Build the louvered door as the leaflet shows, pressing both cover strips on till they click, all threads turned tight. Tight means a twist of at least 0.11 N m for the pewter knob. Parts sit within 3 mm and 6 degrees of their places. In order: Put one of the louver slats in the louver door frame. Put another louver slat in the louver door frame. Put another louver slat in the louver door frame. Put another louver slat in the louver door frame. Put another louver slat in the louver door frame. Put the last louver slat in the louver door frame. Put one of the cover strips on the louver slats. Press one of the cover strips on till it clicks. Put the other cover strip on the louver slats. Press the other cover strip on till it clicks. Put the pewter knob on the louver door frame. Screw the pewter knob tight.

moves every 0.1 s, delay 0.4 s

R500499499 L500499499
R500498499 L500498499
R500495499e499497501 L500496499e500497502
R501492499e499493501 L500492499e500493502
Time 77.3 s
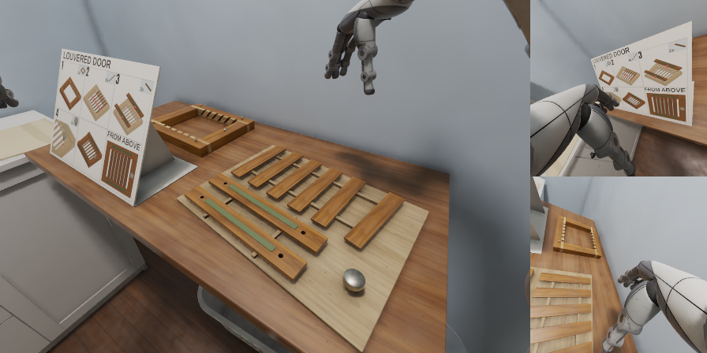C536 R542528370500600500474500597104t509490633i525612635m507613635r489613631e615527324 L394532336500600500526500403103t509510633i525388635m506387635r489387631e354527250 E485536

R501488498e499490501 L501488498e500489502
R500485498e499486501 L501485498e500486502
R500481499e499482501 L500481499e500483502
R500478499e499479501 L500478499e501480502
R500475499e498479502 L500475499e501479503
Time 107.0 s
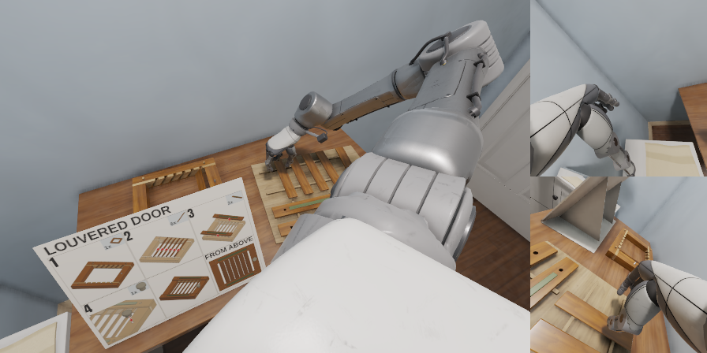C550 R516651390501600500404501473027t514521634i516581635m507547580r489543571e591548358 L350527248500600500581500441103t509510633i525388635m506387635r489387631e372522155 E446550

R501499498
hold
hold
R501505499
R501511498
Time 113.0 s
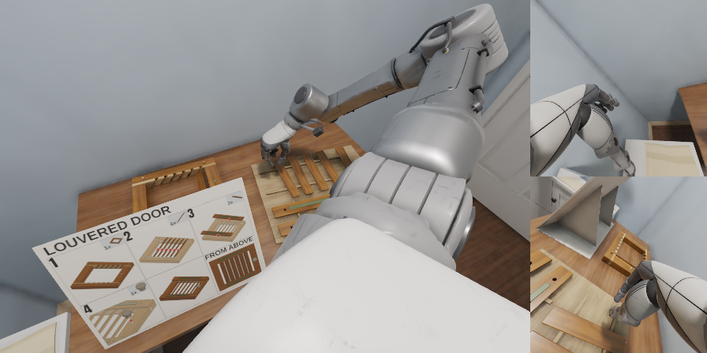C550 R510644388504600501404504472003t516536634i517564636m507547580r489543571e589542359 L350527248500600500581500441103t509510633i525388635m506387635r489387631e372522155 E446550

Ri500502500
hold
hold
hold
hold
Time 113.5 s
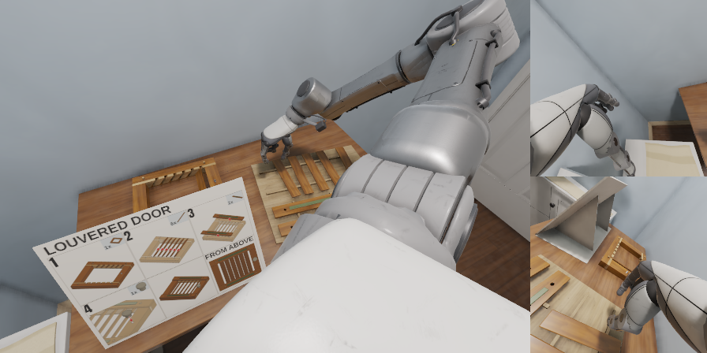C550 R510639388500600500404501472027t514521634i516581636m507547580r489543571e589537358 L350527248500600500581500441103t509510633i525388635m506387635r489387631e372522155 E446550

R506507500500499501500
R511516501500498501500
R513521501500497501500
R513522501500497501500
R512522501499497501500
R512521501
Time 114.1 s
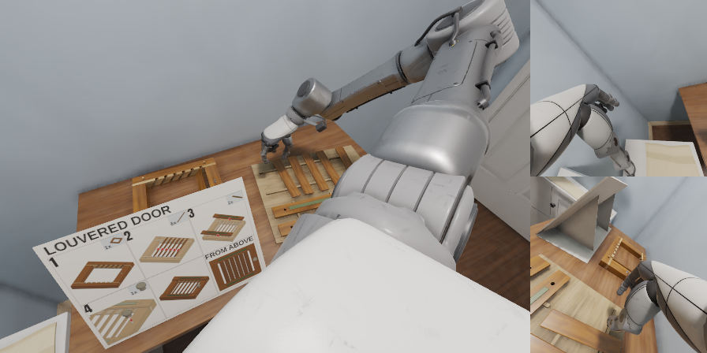C550 R510639388500600500404500472028t514520634i516581636m507547580r489543571e590539358 L350527248500600500581500441103t509510633i525388635m506387635r489387631e372522155 E446550

R511520501500498501500
R510517500501497501500
R507510500
R503503499
hold
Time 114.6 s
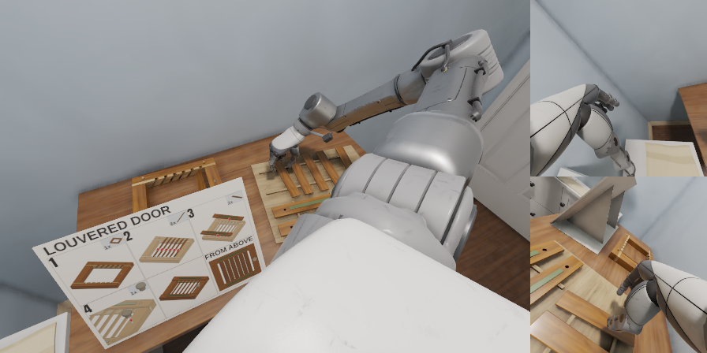C550 R518653390498600499406498467028t514520634i516581636m507547580r489543571e592551357 L350527248500600500581500441103t509510633i525388635m506387635r489387631e372522155 E446550

hold
hold
hold
R500504498
R501510498
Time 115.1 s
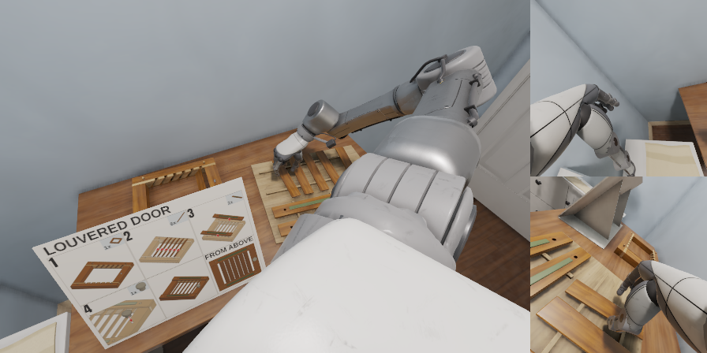C550 R520658390497600499407497465028t514520634i516581636m507547580r489543571e593556356 L350527248500600500581500441103t509510633i525388635m506387635r489387631e372522155 E446550

R501511498
R501509498
R500507498
R500505499
R500502499
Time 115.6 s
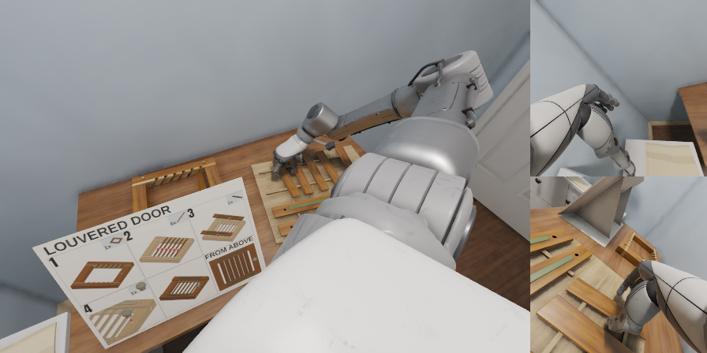C550 R520661390497600499407497465028t514520634i516581636m507547580r489543571e593558356 L350527248500600500581500441103t509510633i525388635m506387635r489387631e372522155 E446550

hold
hold
Rt501503500i500498500
Rt501507500i500494500
hold
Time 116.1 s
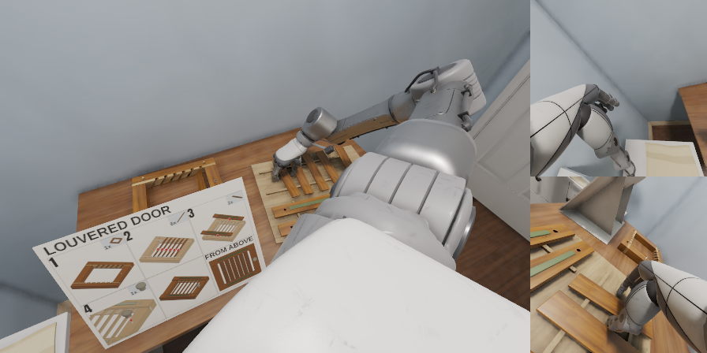C550 R520664390497600499407497465028t514520634i516581636m507547580r489543571e592562356 L350527248500600500581500441103t509510633i525388635m506387635r489387631e372522155 E446550

Rt501505500i500494500
Rt501505500i500494500
Ri500494500
Rt500502499i500496499
Rt501506498i501493498m500500499r500500498
Rt501511497i502489497m500500496r500500497
Rt501513497r500500497
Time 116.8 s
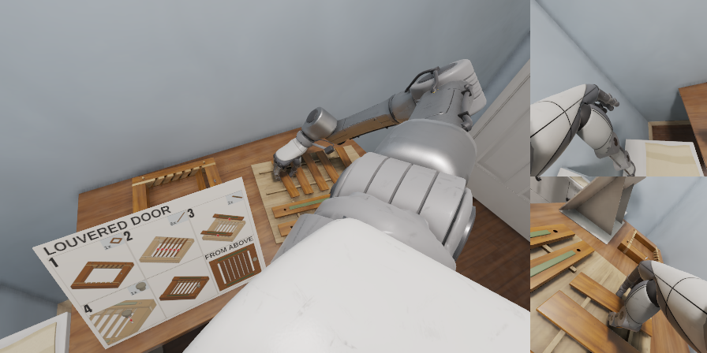C550 R520664390497600499407497465018t515527635i516575636m507547580r489543571e592562356 L350527248500600500581500441103t509510633i525388635m506387635r489387631e372522155 E446550

Rt501513497i501489497r500500497
Rt501512497m500500497r500500497
Rt501512497m500500497r500500497
Rt501512497m500500497r500501497
Rt501511497m500500497r500501497
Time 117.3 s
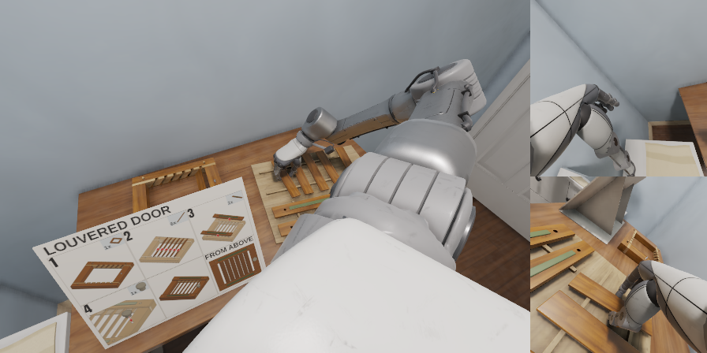C550 R520664390497600499407497465016t515528634i517573636m507547577r489543569e592562356 L350527248500600500581500441103t509510633i525388635m506387635r489387631e372522155 E446550

Rt501511498m500500497r500501497
R500495499t501511498m500500497r500501497
R500490498t501511498m500500497
R501485498t501512497m500501498r500501498
R500480498t501512497m500501498r500501499
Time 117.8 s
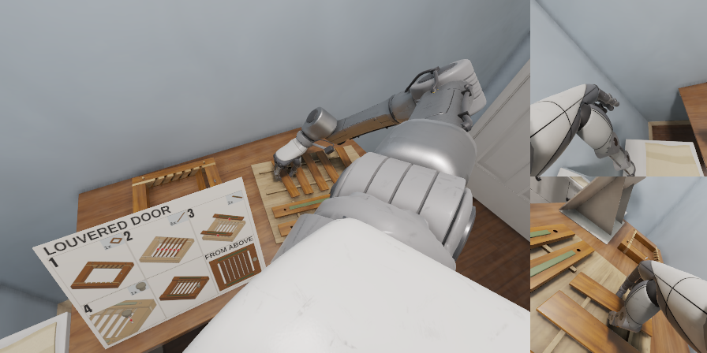C550 R520664390497600499407497465016t515528634i516573635m507547572r489544564e592562356 L350527248500600500581500441103t509510633i525388635m506387635r489387631e372522155 E446550

R497472498500500499500t501512497
R490466497500500497500t501512497
R473474493502500493500t501512497
R456486490504500489500t501512497
R448493490505500487500t500511498
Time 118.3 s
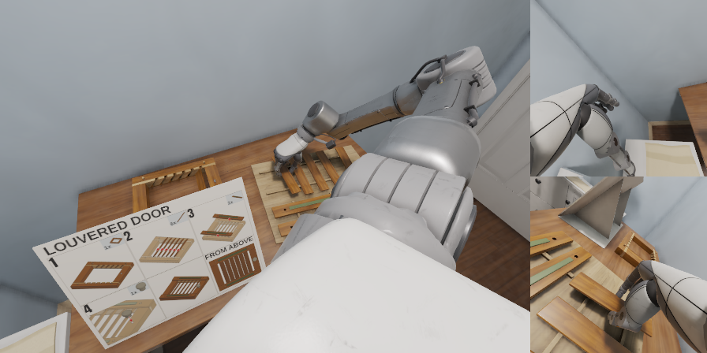C550 R520657390498600500407498465016t515528634i516573635m507548568r489546561e593556356 L350527248500600500581500441103t509510633i525388635m506387635r489387631e372522155 E446550

R446496490505500486500t500511498
R446497490505500486500t500511497
R446497490506500486500t500512497e452525522
R446497490506500486500t500512497
R445498489506501486500t500512498
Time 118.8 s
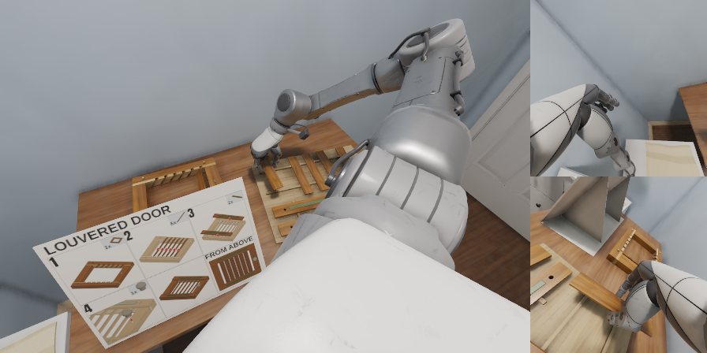C550 R502649387515599505408516465016t515528634i516573635m507548568r489546560e583548364 L350527248500600500581500441103t509510633i525388635m506387635r489387631e372522156 E446550

R444498489506501487500t500512497
R445498489506500487500t500512497
R446499489506500486500t500512497
R448500488505500486500t500511497
R456502489505500489500t500511497
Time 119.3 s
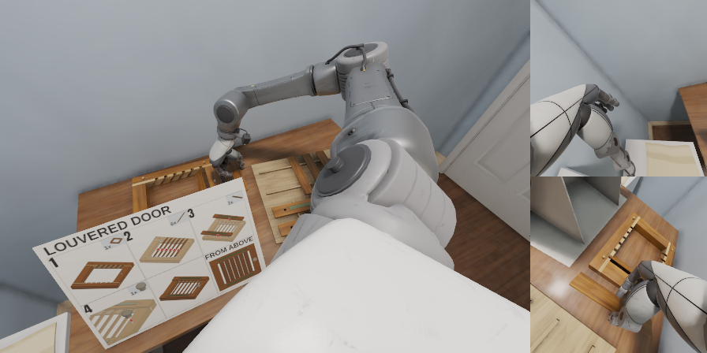C550 R474648382541590515415543469016t515528634i516573635m507548568r489546560e556560375 L350527247500600500581500441103t509510633i525388635m506387635r489387631e373522155 E446550

R466505491504499491500t500511497
R480511494502499495500t500512498
R491515496501500498500t500512498
R498511498t500512498
Rt500512497
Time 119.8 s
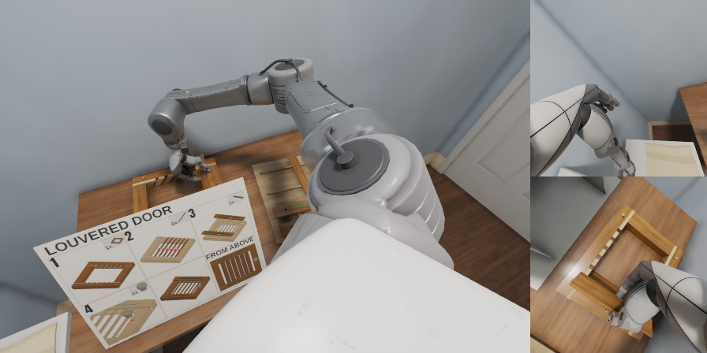C550 R448649378561576523428565474016t515528634i516573635m507548568r489546560e519568377 L350527247500600500581500441103t509510633i525388635m506387635r489387631e374522155 E446550

Rt500512497
Rt500512497
Rt500511497
Rt500511497
Rt500511497
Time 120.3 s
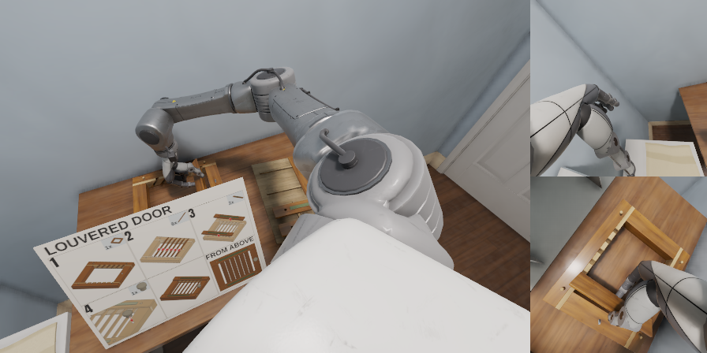C550 R444654377563574524431568475016t515528634i516573635m507548568r489546560e509572374 L350527247500600500581500441103t509510633i525388635m506387635r489387631e373522155 E446550

Rt500512497
Rt500512497
Rt500512497
R501499500t500511497
R502499500t500511497
R502499500t500511498
Rt499512498
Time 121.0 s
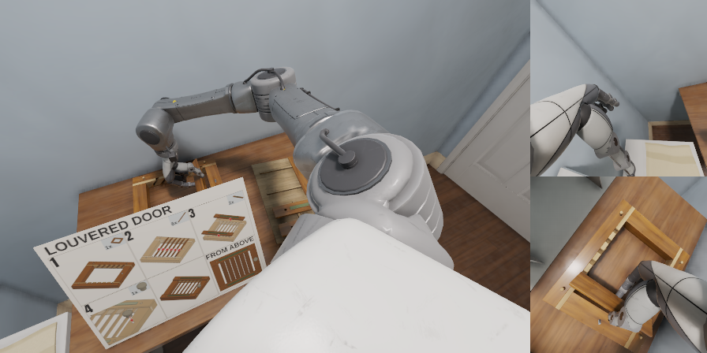C550 R444654377563574524431568475016t515528634i516573635m507548568r489546560e509572374 L350527247500600500581500441103t509510633i525388635m506387635r489387631e373522155 E446550

Rt499512498
Rt499512497
R501503499t499512497
R501509499500499499500t499512497
R501511500t499511497
R501508500t499511497i502488497
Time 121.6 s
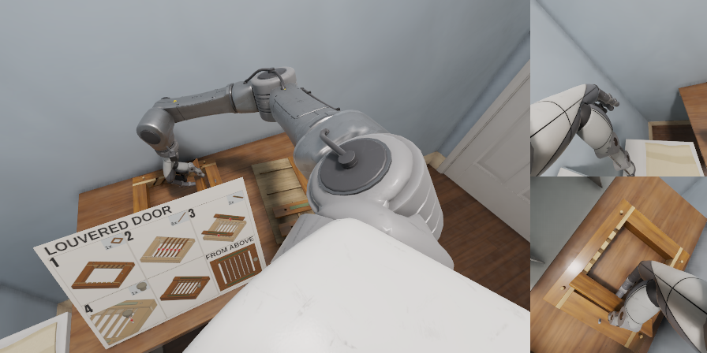C550 R444654377563574524431568475016t515528634i516573635m507548568r489546560e510572374 L350527247500600500581500441103t509510633i525388635m506387635r489387631e373522155 E446550

R501506500t499512497
R501505499t499512497
R501504499t499512497
R499504498t499512497
R497504498t499512497
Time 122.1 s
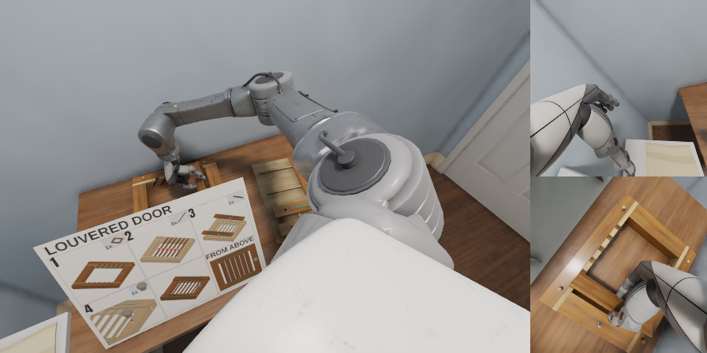C550 R444658377564573524432568474016t515528634i516573635m507548568r489546560e508574373 L350527247500600500581500441103t509510633i525388635m506387635r489387631e373522155 E446550

R497504498t499512497
R496504498t499511498
R495505497t499511498
R496504497t499512497
Rt499512497i501489498
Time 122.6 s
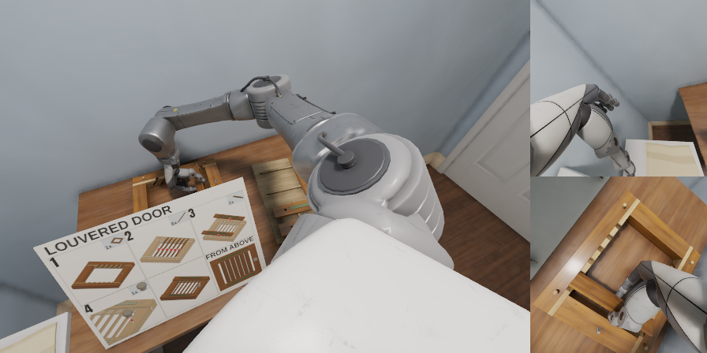C550 R444660377564573524432568474016t515528634i517573635m507548568r489546560e507576372 L350527247500600500581500441103t509510633i525388635m506387635r489387631e373522155 E446550

Rt499512497
Rt499512497
Rt499511497
Rt500506499i501494499
Rt500499500i501500500
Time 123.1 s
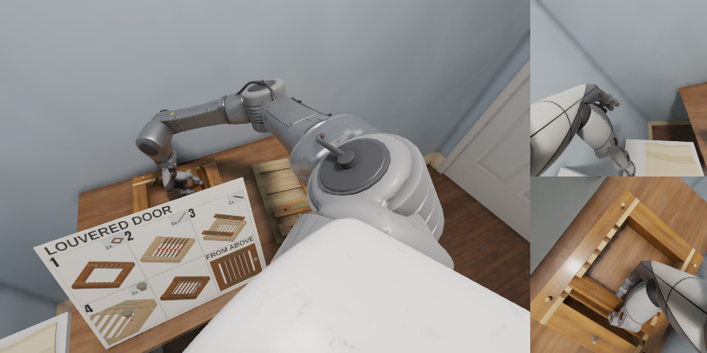C550 R441663376564573524432568474017t515527634i517573635m507548568r489546560e504578371 L350527247500600500581500441103t509510633i525388635m506387635r489387631e373522155 E446550

R501498500i500501500
R501497500t500499500
R500494499i500501500
R499490498t500499500
R498486498t499495500i500505500m500500501
R498484499t499494500i500506500m500499506r500498505
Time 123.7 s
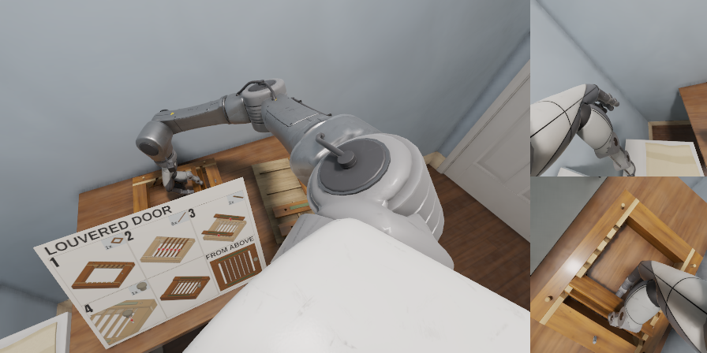C550 R441663376564573524432568474019t515526634i517575636m507548568r489546560e505578371 L350527247500600500581500441103t509510633i525388635m506387635r489387631e373522155 E446550

R499478499r500497507
R502471499m500500506r500498508
R515472502499500503500m499500506r500499506
R534481506497501507500m499500506
R549491510496502510500r500500502
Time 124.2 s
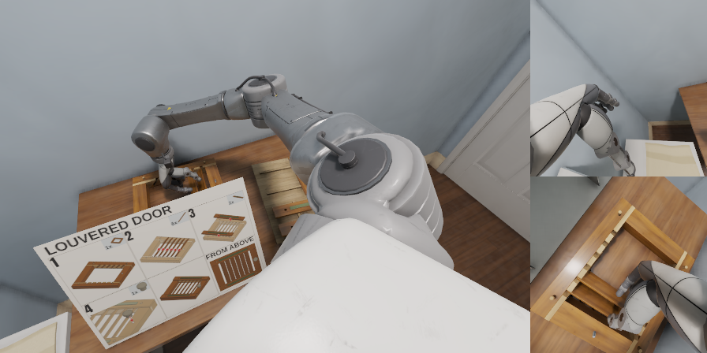C550 R440657376564573524431568474024t514523634i517579636m507548569r489546561e505575372 L350527247500600500581500441103t509510633i525388635m506387635r489387631e373522155 E446550

R555497511496502511500
R555500511496502511500m500500501r500500501
R554502511496502511500
R553502510495502511500
R554501510495502511500
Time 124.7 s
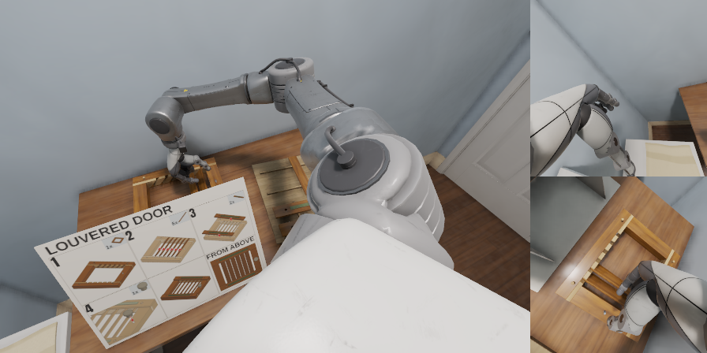C550 R452647378557580522425561473028t514520634i517582636m506547579r489543570e523567377 L350527247500600500581500441103t509510633i525388635m506387635r489387631e374522155 E446550

R555501510496502511500
R555502510496501511500
R555502510496501512500
R555502510496502512500
R554503511496502511500
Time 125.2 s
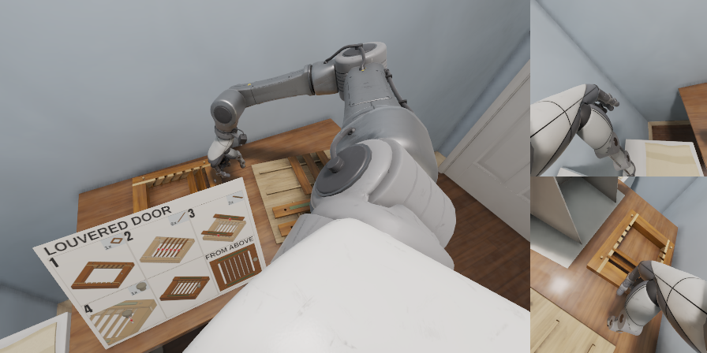C550 R479647383539591514414541472028t514520634i517582636m506547580r489543571e558559375 L350527247500600500581500441103t509510633i525388635m506387635r489387631e373522155 E446550

R554503511496502511500
R554503511496502511500
R555503511497502511500
R550506509498502510500
R540511507498501508500
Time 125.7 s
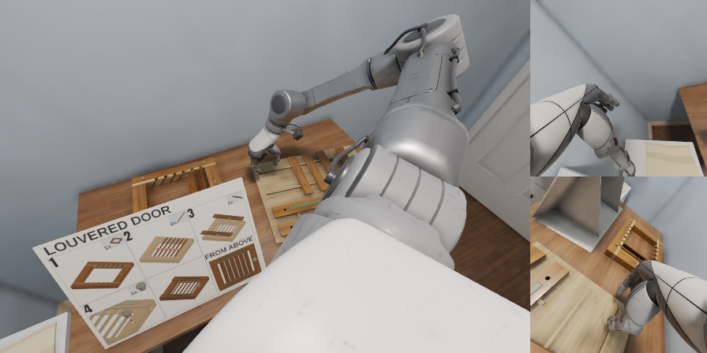C550 R506649388519598506406520472028t514520634i517582636m506547580r489543571e582546364 L350527247500600500581500441103t509510633i525388635m506387635r489387631e372522155 E446550

R527516504499501506500
R514520501
R506516500
R501507499500500500500
hold
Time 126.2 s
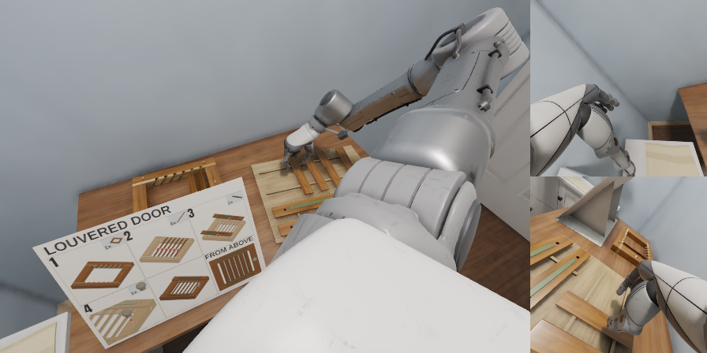C550 R529651393502600500404502474028t514520634i517582636m506547580r489543571e594543355 L350527248500600500581500441103t509510633i525388635m506387635r489387631e372522155 E446550

hold
hold
hold
hold
R500499498
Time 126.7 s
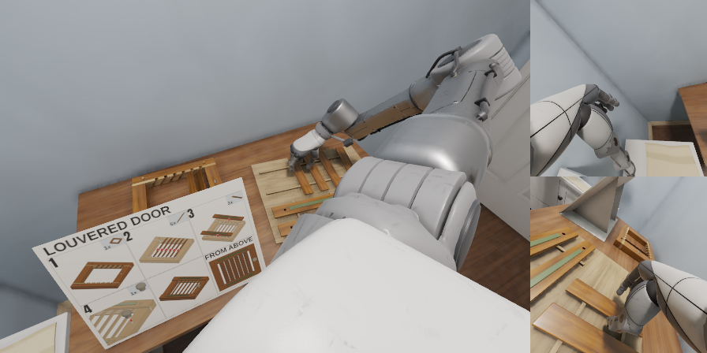C550 R535658394497600499403497474028t514520634i517582636m506547580r489543571e597551354 L350527248500600500581500441103t509510633i525388635m506387635r489387631e372522155 E446550

hold
hold
hold
R501504498
R501510498
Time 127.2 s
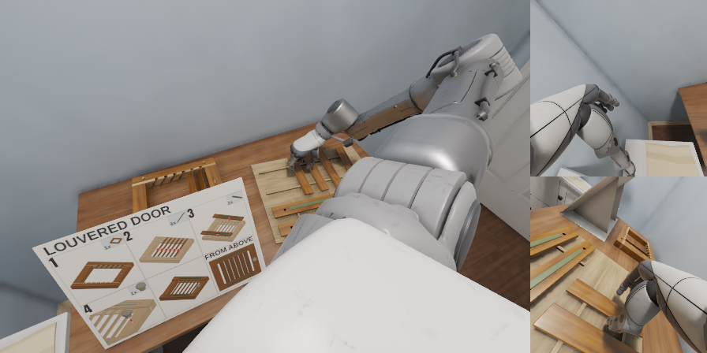C550 R535658394497600499403497474028t514520634i517582636m506547580r489543571e597551354 L350527248500600500581500441103t509510633i525388635m506387635r489387631e372522155 E446550

R500511498
R500509499
R500507498
R500505498
hold
hold
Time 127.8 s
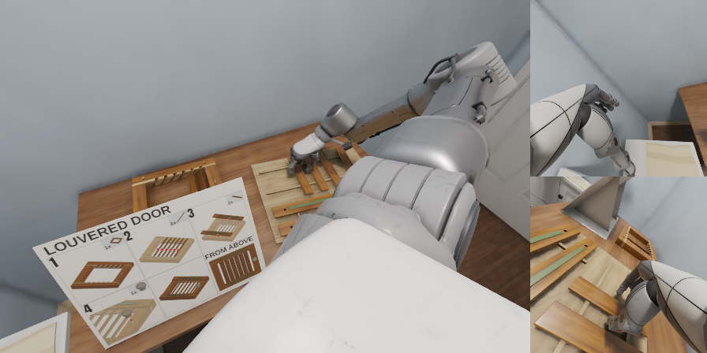C550 R535662394497600499403497474028t514520634i517582636m506547580r489543571e597554354 L350527248500600500581500441103t509510633i525388635m506387635r489387631e372522155 E446550

hold
Rt500503500i499495499
Rt501505500i500493499
Ri500494500
Rt501504500i500496500
Rt501504500i500496500
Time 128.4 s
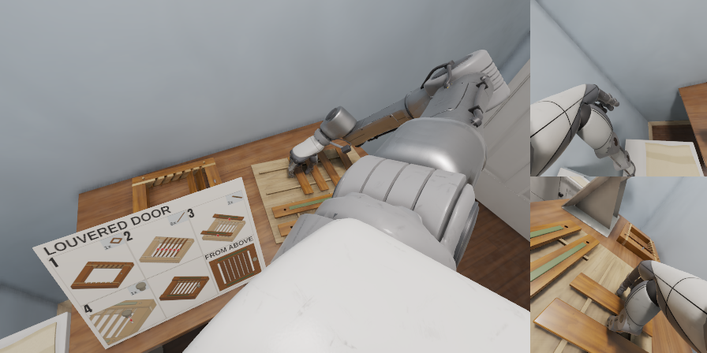C550 R535664394497600499403497474028t514520634i517582636m506547580r489543571e596557353 L350527248500600500581500441103t509510633i525388635m506387635r489387631e372522155 E446550

Ri500495500
Rt501504500i500495500
Rt500502499i500497499
Rt500507499i500493498m500500498r500501498
Rt501511497i501489497m500500496r500500497
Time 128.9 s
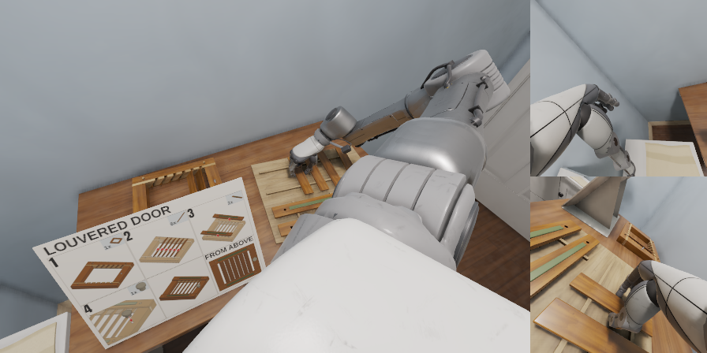C550 R535664394497600499403497474019t514525634i517575636m506547580r489543571e596557353 L350527248500600500581500441103t509510633i525388635m506387635r489387631e372522155 E446550

Rt501511498r500500497
Rt501512497i502489497m500500497r500500497
Rt501512497m500500497r500500497
Rt500512497m500500497r500500497
Rt501511498m500500497r500501497
R500497499t501511498m500500497r500501497
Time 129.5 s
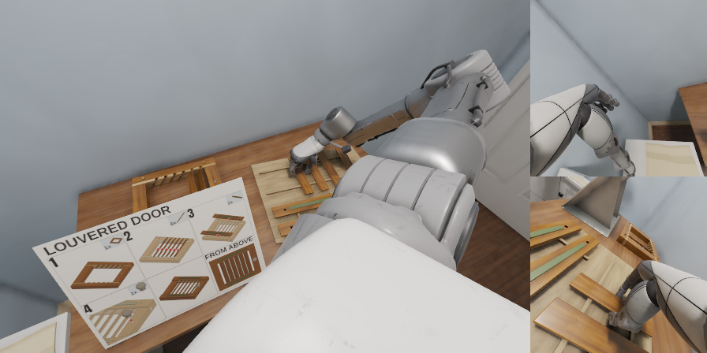C550 R535664394497600499403497474016t515527634i516573635m507547577r489543569e596557353 L350527248500600500581500441103t509510633i525388635m506387635r489387631e372522155 E446550

R500493499t501511498m500500497r500501497
R500487498t501512498m500500497r500501497
R501483498t501512498m500501497
R499476498500500499500t501512497r500501498
R495467498t501512497m500501498r500501499
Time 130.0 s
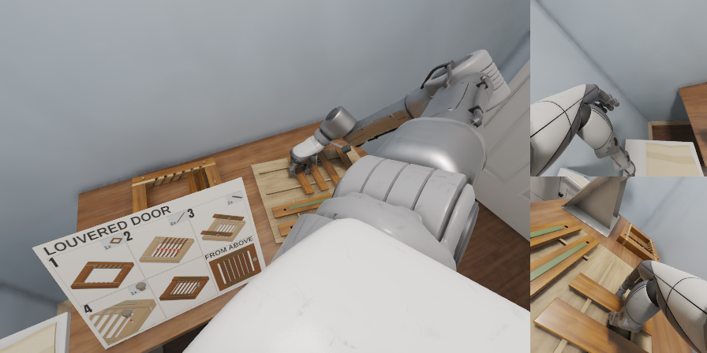C550 R535664394497600499403497474016t515527634i517573635m507547572r489544564e596557353 L350527248500600500581500441103t509510633i525388635m506387635r489387631e372522155 E446550

R483469495501499497500t501512497
R465480491502499493500t501511497
R452490489503499490500t501511497
R448494489503498489500t501511498e477510518
R449497488503498490500t501511498e476520518
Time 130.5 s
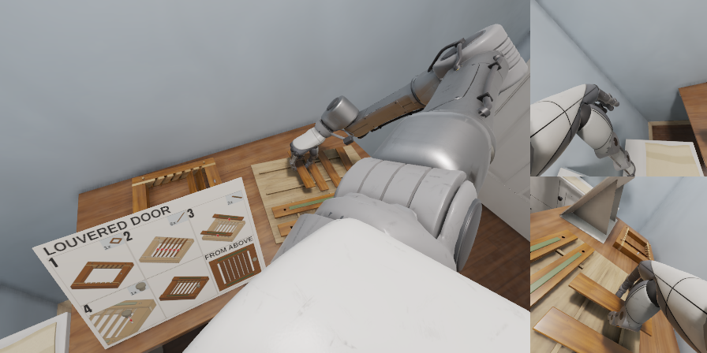C550 R534653394498600500403498474016t515528634i517573635m507548568r489546561e596545354 L350527248500600500581500441103t509510633i525388635m506387635r489387631e372522155 E446550

R449498488503499490500t501511498
R448498487504499489500t501512498
R447497488504499489500t501512497
R445498488504499489500
R446498489504499489500
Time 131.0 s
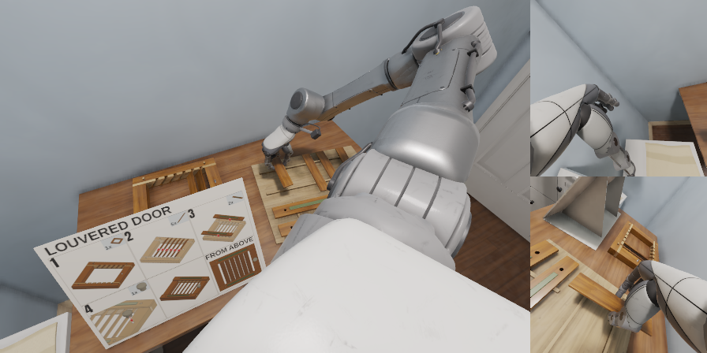C550 R511649389516599505405516472017t515527634i517573635m507548567r489546560e585544362 L350527248500600500581500441103t509510633i525388635m506387635r489387631e373522155 E446550

R446498488504498489500
R446498488504498489500
R447498487504499489500
R447498487504499489500
R447499487504498489500
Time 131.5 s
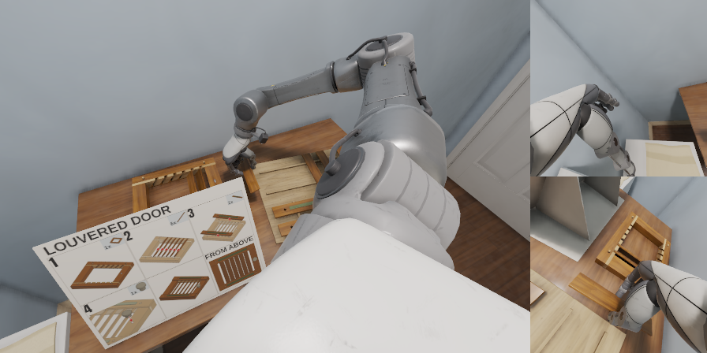C550 R483648383535593512412537472017t515528634i517573635m507548567r489546560e563557373 L350526247500600500581500441103t509510633i525388635m506387635r489387631e373522155 E446550

R448500487504498490500
R453501487503498490500
R461503489503499492500
R472507492502499495500
R486514495501499497500
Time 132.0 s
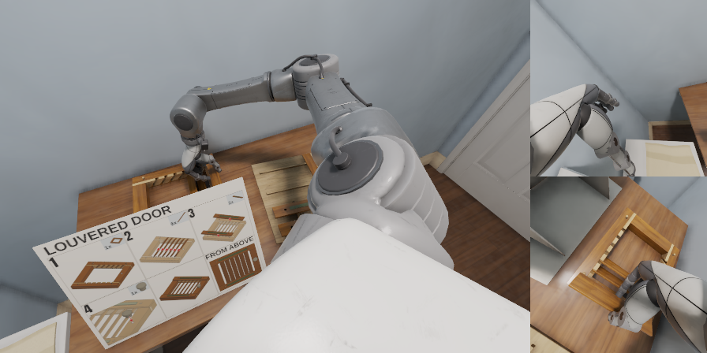C550 R455648378554582519422557473017t515528634i517573635m507548567r489546560e528567377 L350526247500600500581500441103t509510633i525388635m506387635r489387631e373522155 E446550

R495514497
R500508499
hold
hold
hold
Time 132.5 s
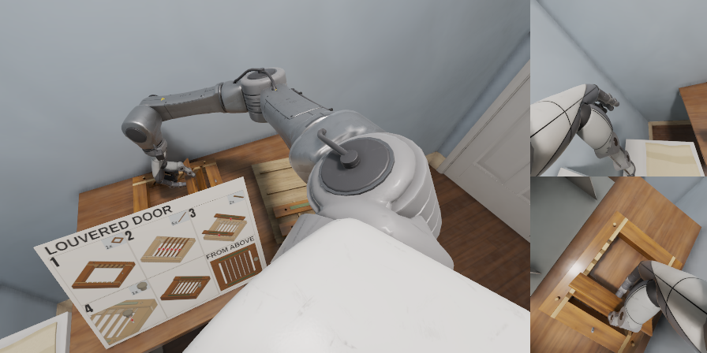C550 R438651374564573523432568474017t515528634i517573635m507548567r489546560e503572372 L350527247500600500581500441103t509510633i525388635m506387635r489387631e374522155 E446550

hold
hold
hold
R502499500
hold
R501499500
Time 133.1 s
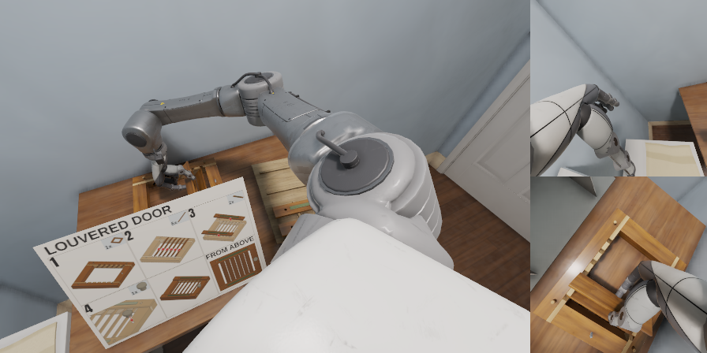C550 R437653374564573523431568474017t515528634i517573635m507548567r489546560e502574372 L350527247500600500581500441103t509510633i525388635m506387635r489387631e373522155 E446550

hold
hold
R501505500501500500500
R501511500502501499500
R501511500
R500507499
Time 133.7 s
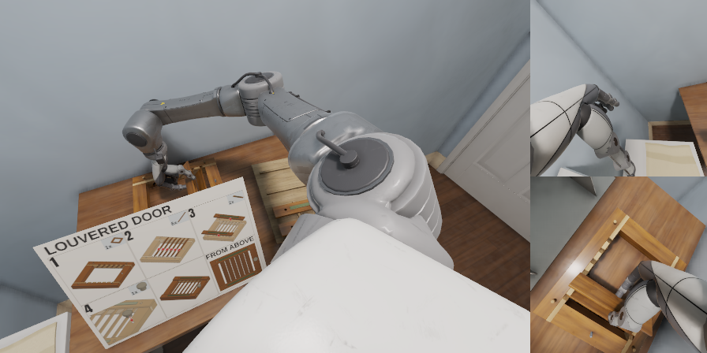C550 R437653374564573523431568474017t515528634i517573635m507548567r489546560e502574372 L350527247500600500581500441103t509510633i525388635m506387635r489387631e373522155 E446550

R500505499
R501504499
R500504499
R498504498
R497504498
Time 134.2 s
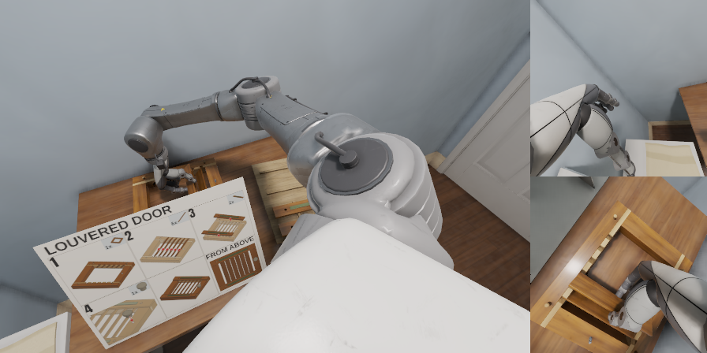C550 R437658374565572524432569476017t515528634i517573635m507548567r489546560e501576371 L350527247500600500581500441103t509510633i525388635m506387635r489387631e373522155 E446550

R496505498
R495506498
R495505498
R497502498
R500500499
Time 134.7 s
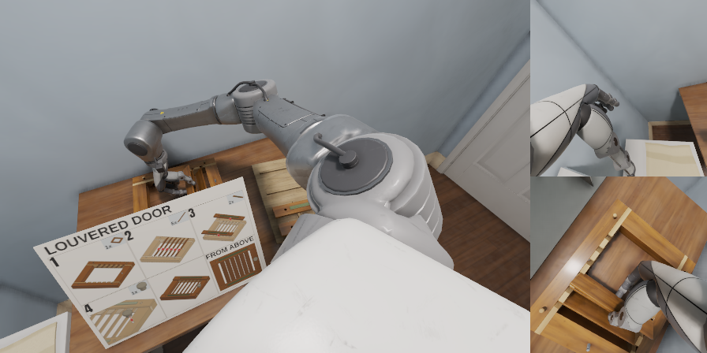C550 R436660374565572524432569476017t515527634i517573635m507548567r489546560e499577370 L350526247500600500581500441103t509510633i525388635m506387635r489387631e373522155 E446550

hold
hold
Rt501506499i500495499
R501498500t500499500i500499500
R501497499i500501500
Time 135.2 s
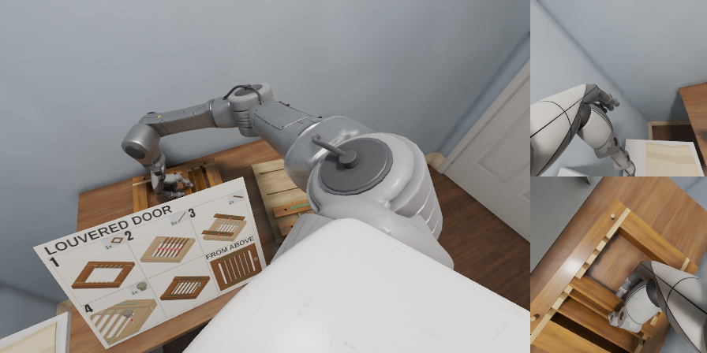C550 R434663373565572524432569476017t515527634i517573635m507548567r489546560e497579368 L350527247500600500581500441103t509510633i525388635m506387635r489387631e373522155 E446550

R500496499t500499500
R499492499i500501500
R498488499t500499500i500501500
R498484498t499495500i500505500m500500501
R499481498t499494500i500506500m500499506r500498505
R502475499m500498508r500499506
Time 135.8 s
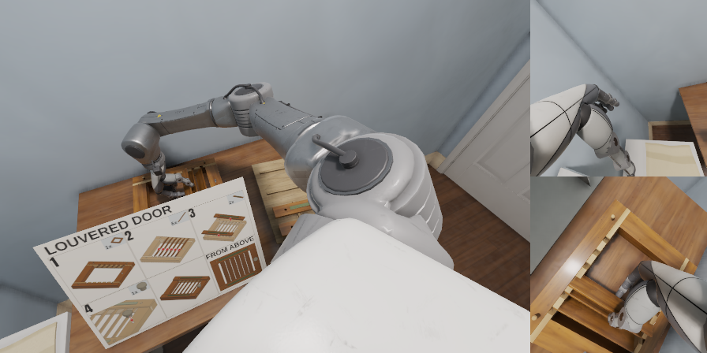C550 R433662373565572524432569476019t514526634i517574635m507548567r489546560e497578368 L350527247500600500581500441103t509510633i525388635m506387635r489387631e373522155 E446550

R508470501500500501500m500498508r500499507
R524475505498501504500i499501500m500500506r500499506
R542486509497501507500m500501505r500499505
R552495512497501509500r500499503
R555499512496501509500m500500502
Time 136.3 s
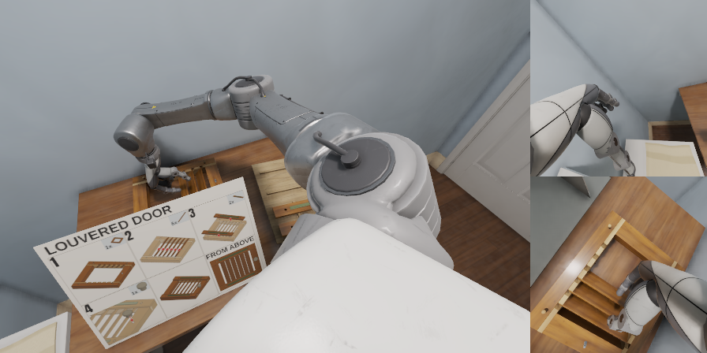C550 R433653372564572524432569476026t514521634i517580635m507547572r489545564e498574370 L350527247500600500581500441103t509510633i525388635m506387635r489387631e374522155 E446550

R555501512496502509500
R554501512496502509500
R553501511496501509500
R553501511497501509500
R554501511497502509500
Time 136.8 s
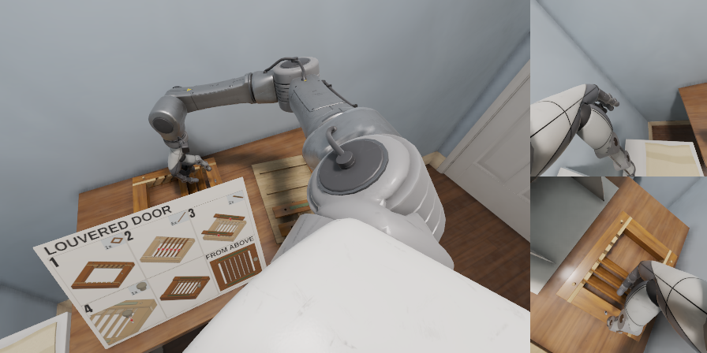C550 R452646377554581521423558474028t514520634i516581635m507547580r489544571e525567377 L350526247500600500581500441103t509510633i525388635m506387635r489387631e373522155 E446550

R554501511496502509500
R554502511496501509500
R553502511496501509500
R553502511496501509500
R553502511497501510500
